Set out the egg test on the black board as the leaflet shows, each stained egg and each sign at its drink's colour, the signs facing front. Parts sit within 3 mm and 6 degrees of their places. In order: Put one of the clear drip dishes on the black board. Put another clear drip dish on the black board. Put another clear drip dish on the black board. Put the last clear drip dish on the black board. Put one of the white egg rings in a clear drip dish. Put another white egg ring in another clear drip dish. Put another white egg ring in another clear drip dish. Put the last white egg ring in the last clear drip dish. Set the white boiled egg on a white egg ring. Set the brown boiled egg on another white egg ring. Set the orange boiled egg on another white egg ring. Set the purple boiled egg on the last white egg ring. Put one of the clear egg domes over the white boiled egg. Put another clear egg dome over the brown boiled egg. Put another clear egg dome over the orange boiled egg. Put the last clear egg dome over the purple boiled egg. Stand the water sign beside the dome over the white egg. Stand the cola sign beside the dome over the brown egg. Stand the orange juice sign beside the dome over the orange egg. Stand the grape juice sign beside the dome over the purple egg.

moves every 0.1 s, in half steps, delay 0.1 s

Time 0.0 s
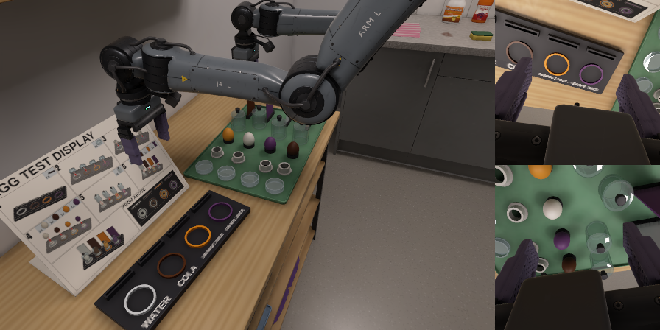C539 R493617506500600500540500592094e581565486 L437608403500600500540500592094e523561378

hold
B499500497
B496499488
B491499475
B487499463
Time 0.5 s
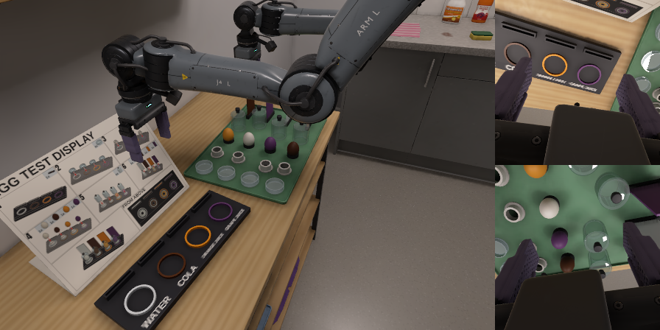C539 R496616508500600500542500591094e583565486 L437608406500600500542500591094e524561379

B484499452
B480498443
B478498435
B476498430
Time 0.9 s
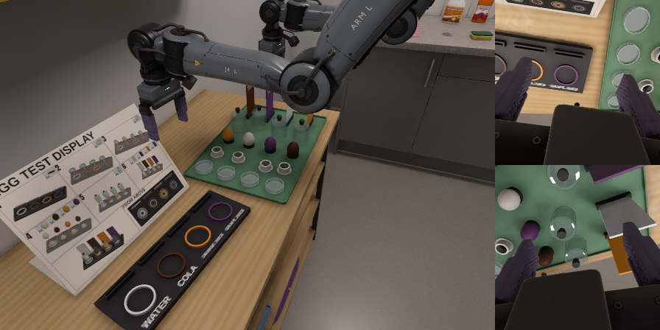C539 R514616518500600500554500584094e599565485 L443608425500600500554500584094e525561387

B475498427
B474499425
B474499426
B475498429
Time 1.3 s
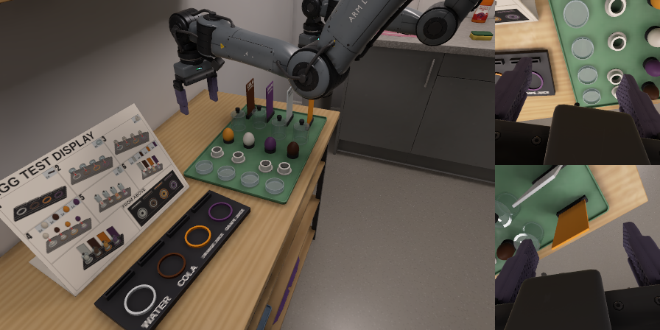C539 R553617531500600500573500568094e624565479 L461608459500600500573500568094e530561400

B477498434
B480499440
B483499449
B486499459
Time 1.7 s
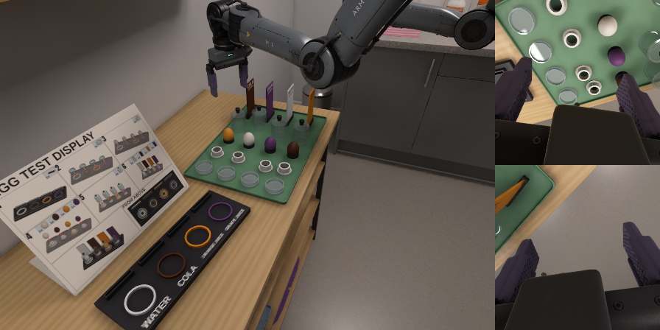C539 R582617534500600500584500554094e645565468 L479608479500600500584500554094e537561410

B490499470
B494499482
hold
hold
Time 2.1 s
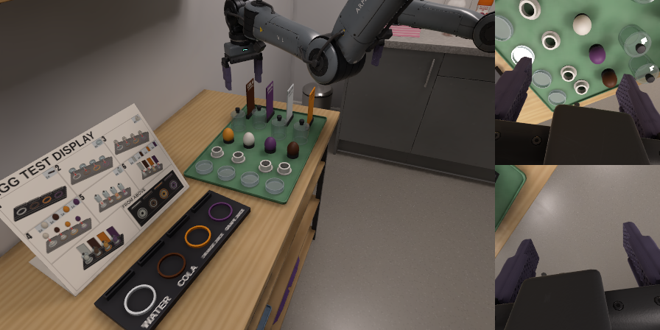C539 R598617533500600500589500546094e654565462 L490608489500600500589500545094e541561414

hold
hold
hold
L493502496500496500479
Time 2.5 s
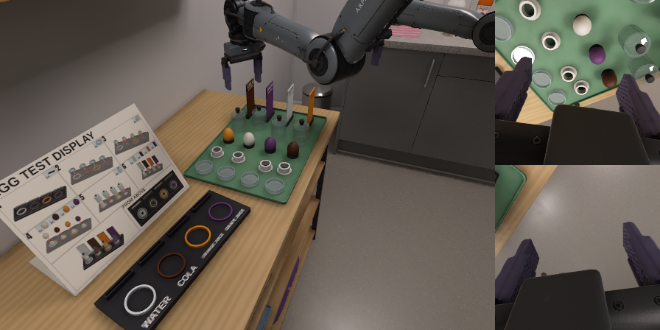C539 R598617533500600500589500546094e654565462 L490608489500600500589500546094e541561414

L487504491500492500500
L484506484500484500500
L485506483500476500500
L486506481500470500500
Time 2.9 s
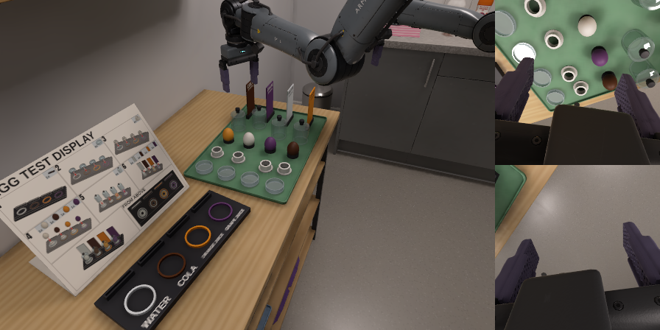C539 R598617533500600500589500546094e654565462 L487609486500600500584500554083e540561414

L487506480500466500500
L489508476500464500500
L492508476500464500500
L494508477500464500500
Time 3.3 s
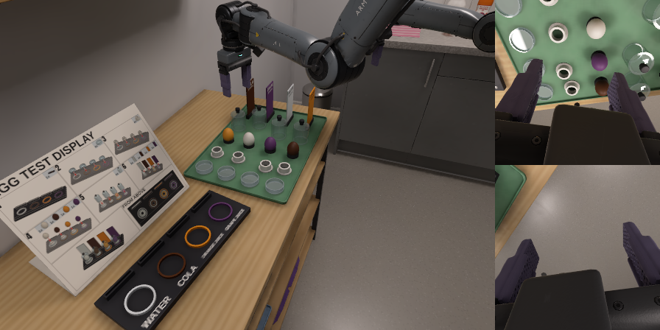C539 R598617533500600500589500546094e654565462 L484611482500600500568500574073e540562411

L497508476500464500500
L498506474499464502500
L499508473499466502500
L500508474500466500500
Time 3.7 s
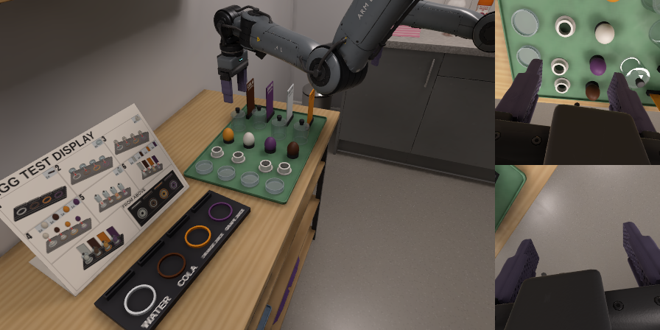C539 R598617533500600500589500546094e654565462 L484612476500600500545500589073e541564408

L502508472500464500500
L503508471500464500500
L503508471500464500500
L503510466500464500500
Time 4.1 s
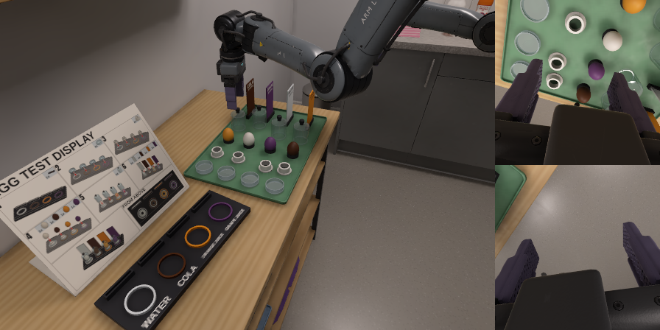C539 R598617533500600500589500546094e654565462 L484614470500600500519500598073e542565403

L504510464500464500500
L508512462498464499500
L509512461498466499500
L513512456500466500500
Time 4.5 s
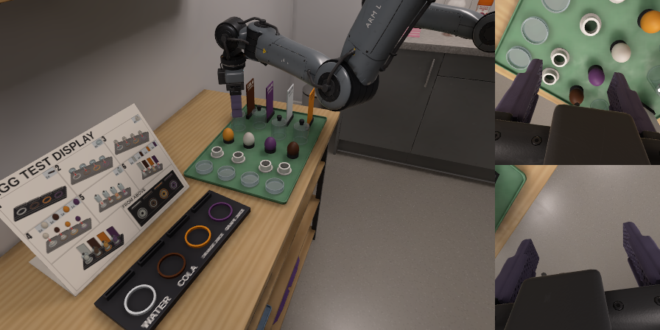C539 R598617533500600500589500546094e654565462 L485617462500600500491500600073e543567397

L514514449500464500500
L518516444500464500500
L520518441500468500500
L522518442500478500500
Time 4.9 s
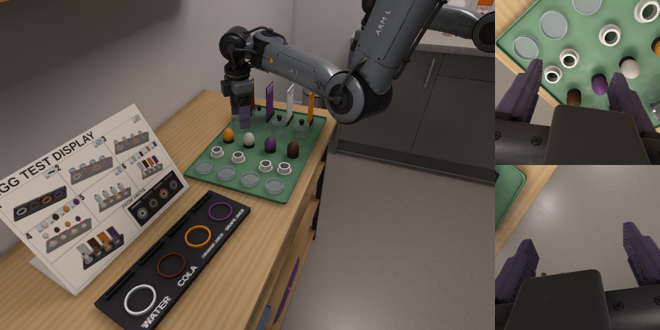C539 R598617533500600500589500546094e654565462 L488620450500600500465500593073e547570389

L521516447498488499500
L514512461498494499500
L508508477500496500500
hold
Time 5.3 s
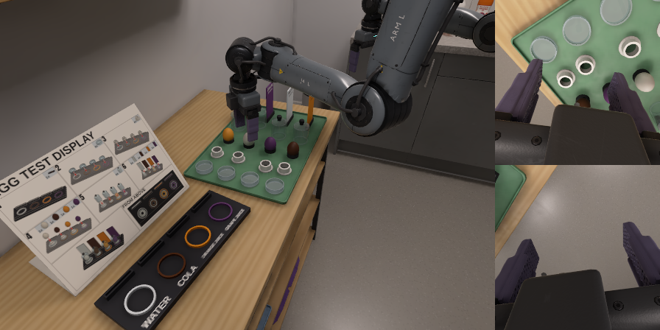C539 R598617533500600500589500546094e654565462 L492623440500600500456500590073e553571380

L499500497
hold
L500500500
hold
R500508500e500508500 L500508500e498508499
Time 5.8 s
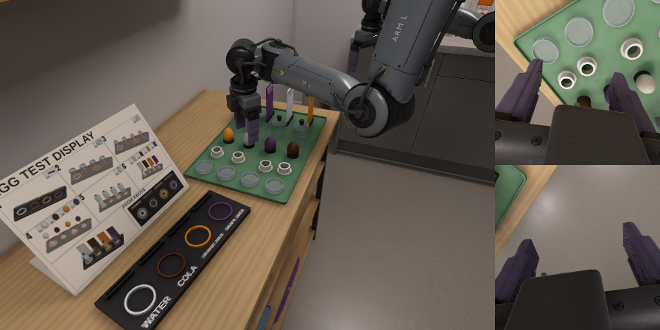C539 R598617533500600500589500546094e654565462 L492623439500600500455500590073e554571379

R500520500e500520500 L500520500e498520499
R500532500e500534500 L500532500e498534499
R500544500e500540500 L500542500e502540501
R500554500e500542500 L500552500e506542506
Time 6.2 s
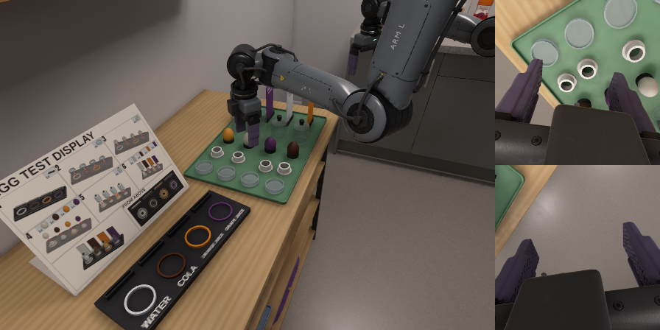C539 R598621533500600500589500546094e654569462 L492627439500600500456500590073e554575380

R500548500e500542500 L500550500e504542505
R500542500e500542500 L502544501e502542501
R500540500e500542500 L500540500e500540500
R500540500e500540500 L500540500e500540500
